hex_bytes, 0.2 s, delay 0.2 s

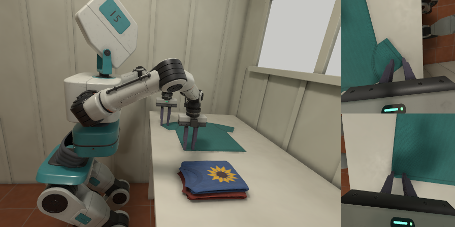R 128 419 832, 1 100 0, 99 -1 12, 28. L -1 419 1138, 0 100 0, -99 0 -12, 29. Base. Camera 434, 3 29 96, 100 -9 0

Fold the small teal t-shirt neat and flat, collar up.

8008008007FF800802D338008058017F98007FFD2C800800800
